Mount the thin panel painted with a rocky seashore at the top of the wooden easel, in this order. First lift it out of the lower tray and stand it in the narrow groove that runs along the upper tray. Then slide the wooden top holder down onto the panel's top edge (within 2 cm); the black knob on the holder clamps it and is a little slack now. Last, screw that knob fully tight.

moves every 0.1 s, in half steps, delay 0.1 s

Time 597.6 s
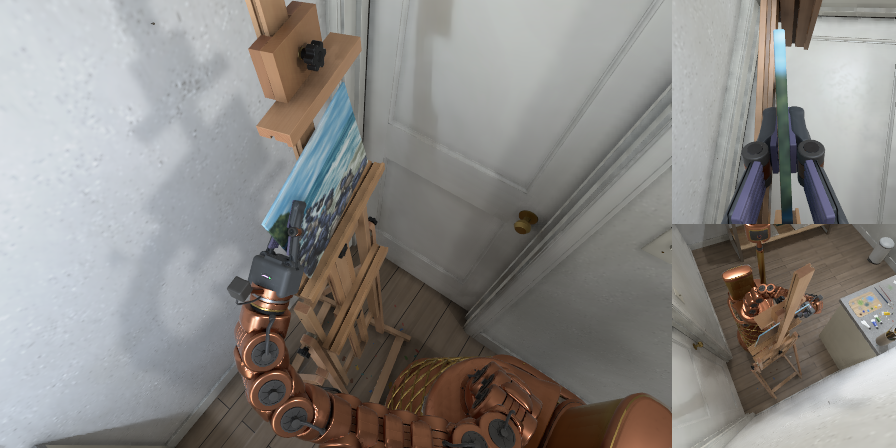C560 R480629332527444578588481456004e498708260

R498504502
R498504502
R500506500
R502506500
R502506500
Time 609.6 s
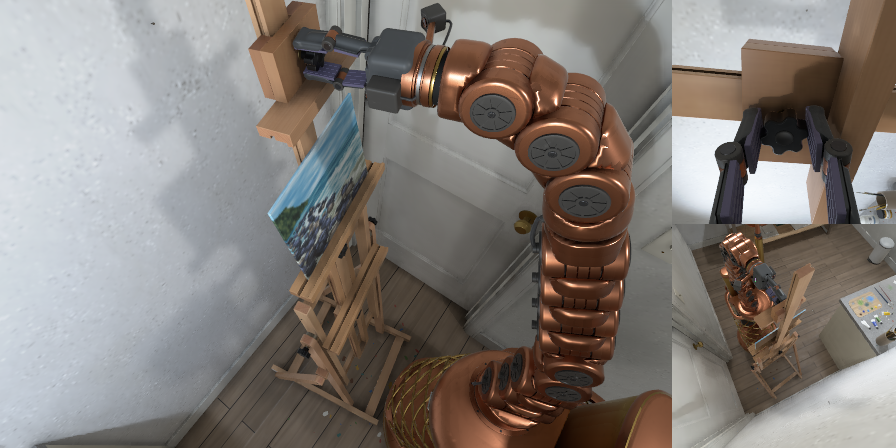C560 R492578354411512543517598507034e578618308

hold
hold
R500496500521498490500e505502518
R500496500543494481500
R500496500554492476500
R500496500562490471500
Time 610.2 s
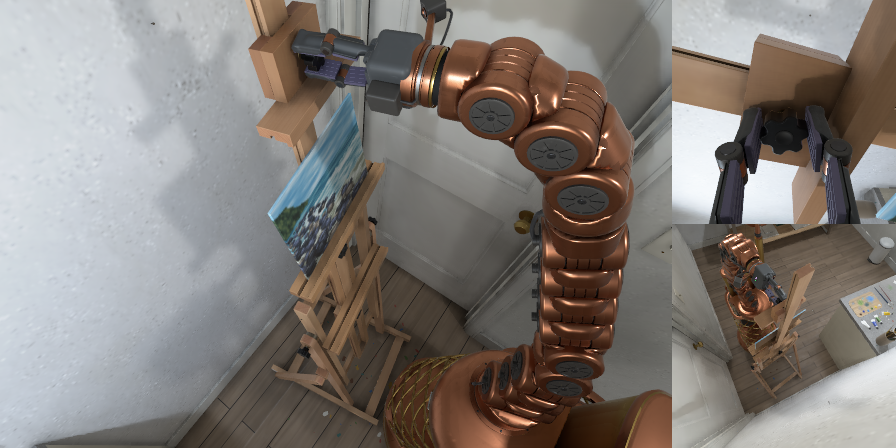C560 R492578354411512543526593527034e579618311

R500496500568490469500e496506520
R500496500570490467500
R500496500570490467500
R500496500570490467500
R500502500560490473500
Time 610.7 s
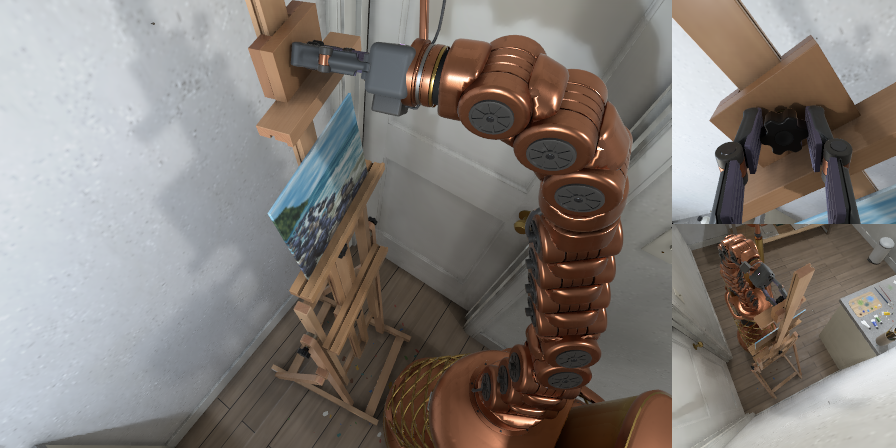C560 R492578354411513544544549575034e578619315

R502516498533494485500
R502534498
R504548498e529536560
R506560498e534538554
R506566498e532540546
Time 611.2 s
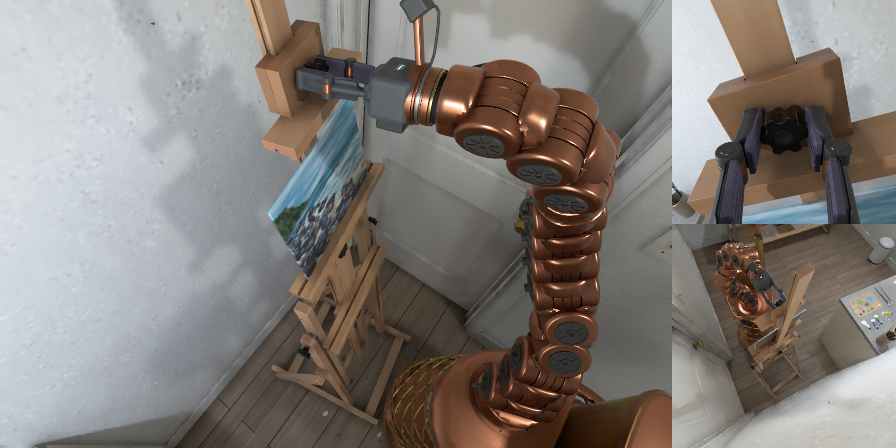C560 R492585354411511544545527585034e582626328

R506568498498498498500e523544544
R506566498e515544539
R506562498e509542533
R504550498
R504536498
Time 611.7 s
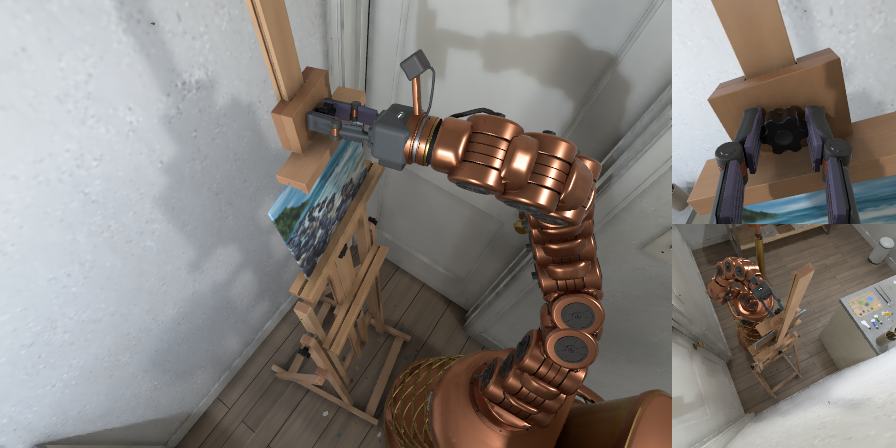C560 R494602353411511544545527585034e588638339

R502520498
hold
R500500500
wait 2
R500502500
R500504500
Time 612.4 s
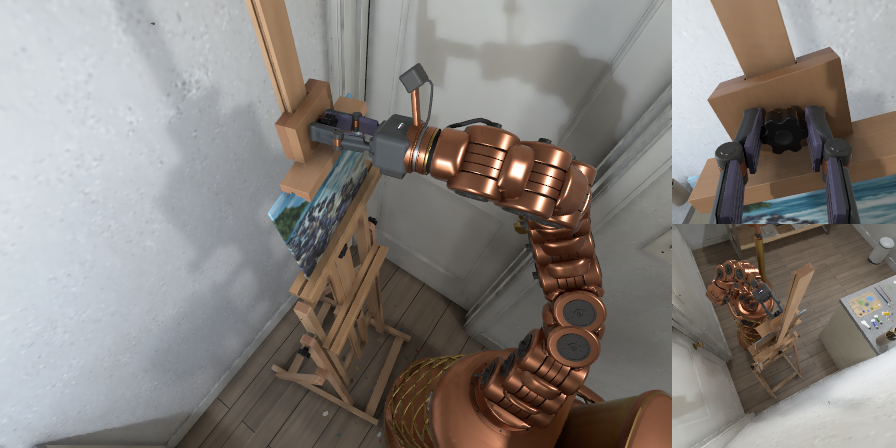C560 R495606353411512543545527585034e589642341

R500506500
R500506500
R500506500
R500506500
R500508500
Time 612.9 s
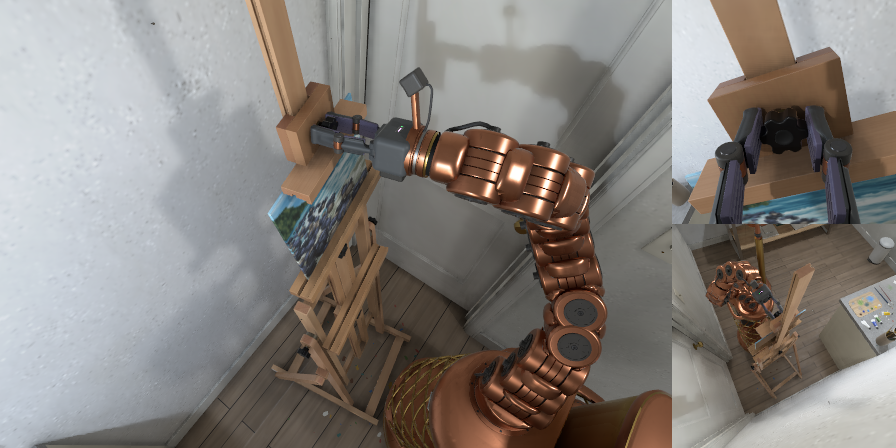C560 R495607353411512543545528585034e589643342

R500500500
hold
hold
hold
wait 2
R500500500471504514500
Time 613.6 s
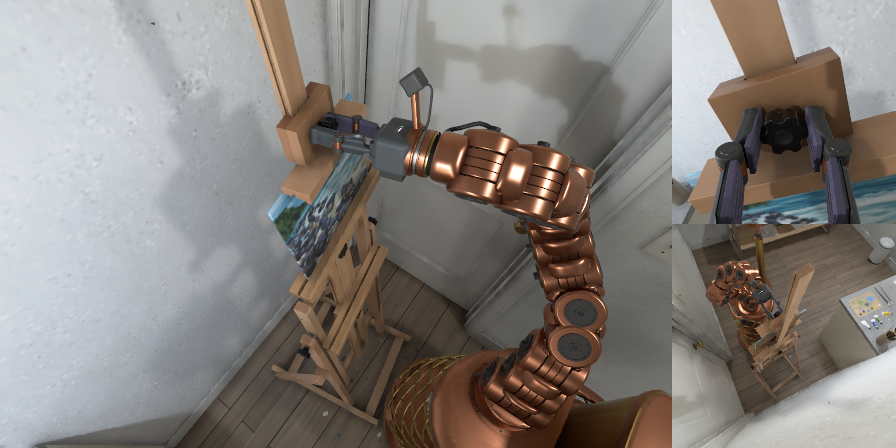C560 R495607353411512543545528585034e589643342

R500500500440508529500e498502502
R500500500428510535500
R500500500428510535500e496502502
R500500500428510535500
R500500500428510535500e494502502
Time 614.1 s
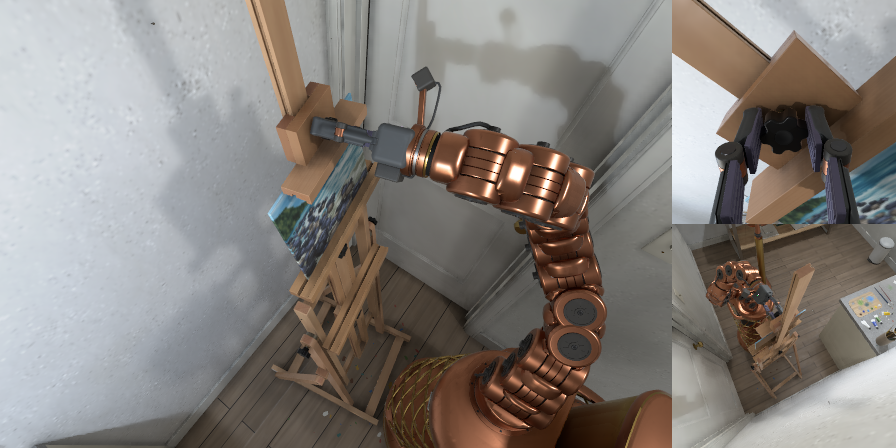C560 R495607353411511543535578552034e589643342

R500500500428510535500
R500500500428510535500
R500500500428510535500e494504502
R500500500430508533500
R500500500440508529500
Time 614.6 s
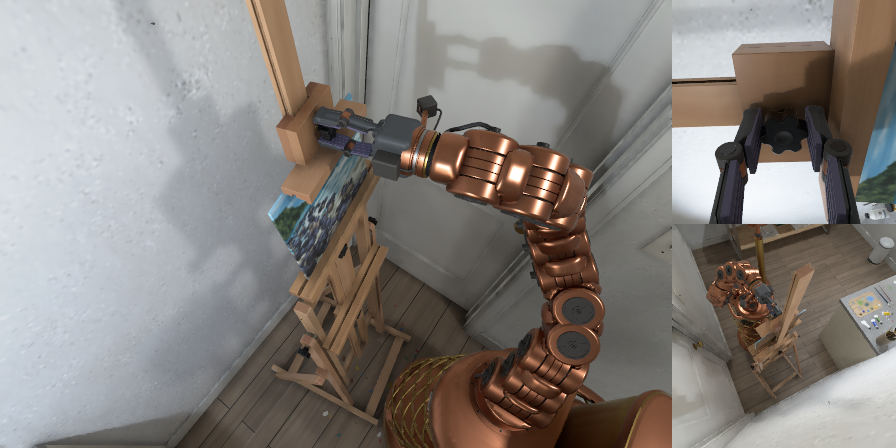C560 R495607353411511543507599489034e588643342

R500502500452506524500e496504504
R500502500467504517500
R500502500479502510500
R500502500484502507500
R500502500484502507500
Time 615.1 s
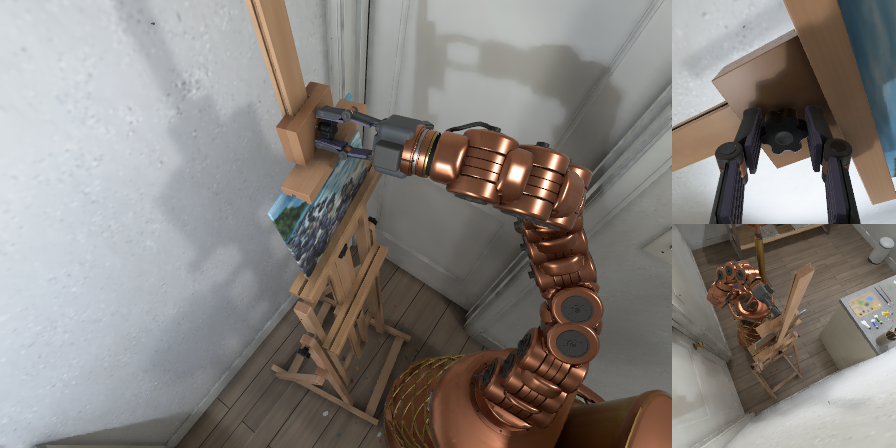C560 R495607353410511543491590457034e587644343

R500502500484502507500
R500502500484502507500
R500502500486502507500
R500502500484502507500
R500500500504500498500
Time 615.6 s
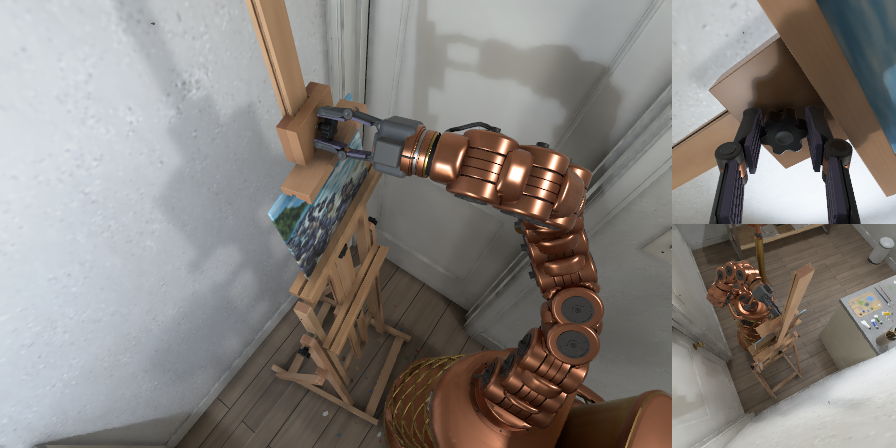C560 R495607353410511543484582446034e587644343

hold
hold
hold
hold
R500500500502500500510
R500500500502500500508
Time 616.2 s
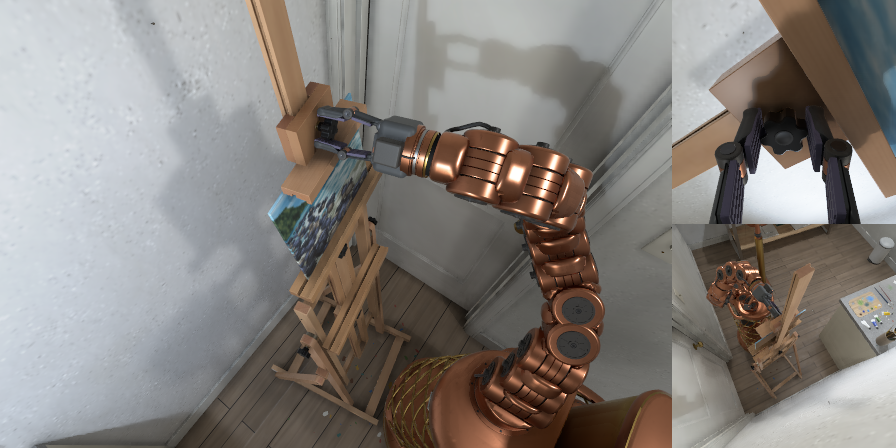C560 R495607353411511543486585449034e588644342

hold
hold
R508498495
R527496488
R543494481e526496504
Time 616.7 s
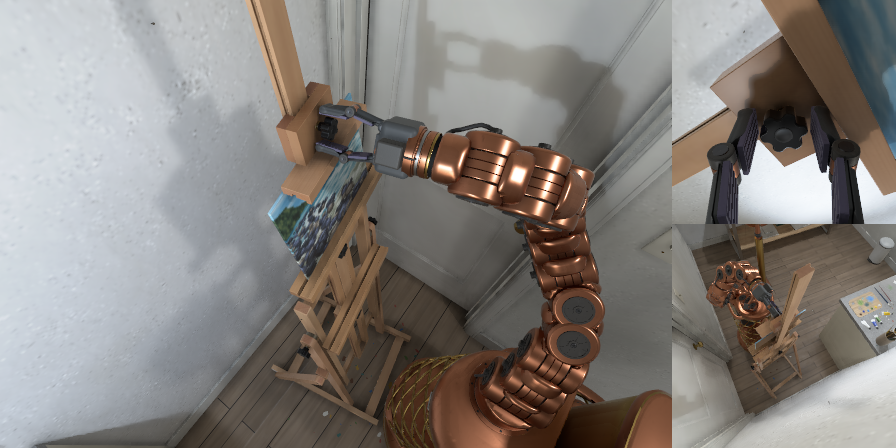C560 R496607352411511543486585449042e588644342

R552490476e530490502
R556484474498498498535e542480497
R566478469e551474490
R556480474500500500500
R527488484
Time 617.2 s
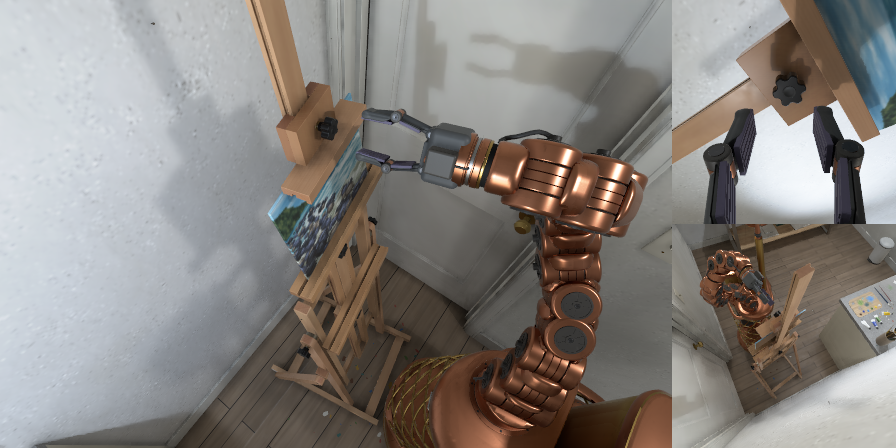C560 R512603345410511543486585449049e599640342

R506496496
hold
hold
hold
hold
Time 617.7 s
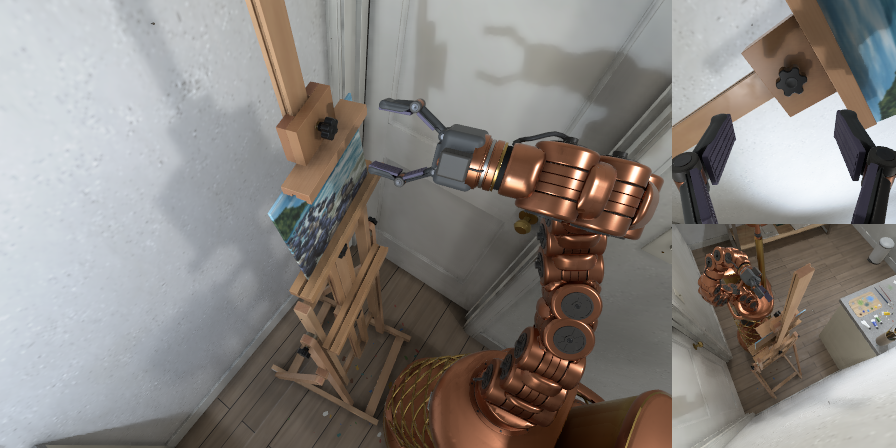C560 R513603343410511543486585449077e602639341

hold
hold
hold
hold
hold
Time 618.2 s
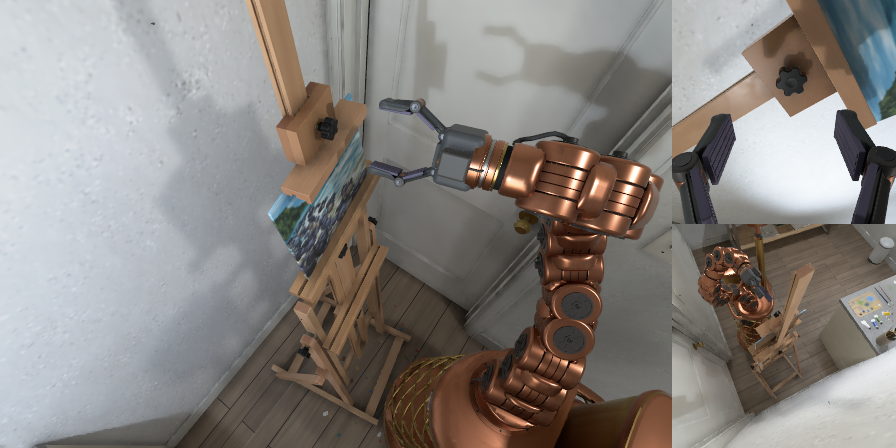C560 R514603343410511543486585449077e602639341

hold
hold
hold
hold
hold
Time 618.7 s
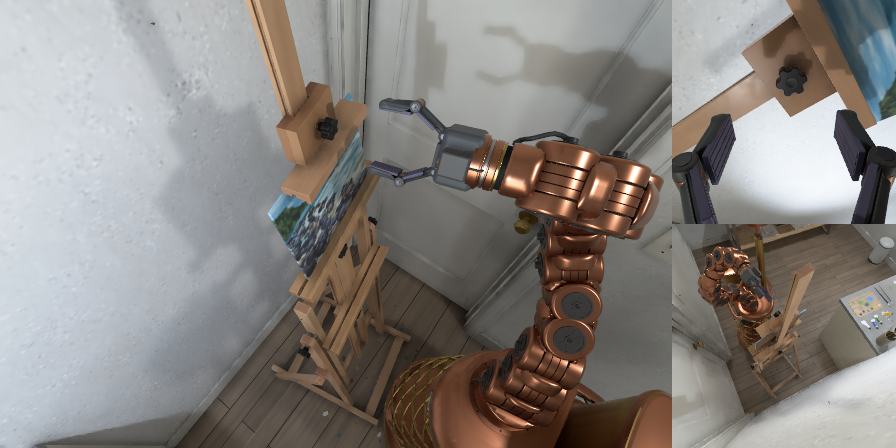C560 R514603343410511543486585449077e602639341

done
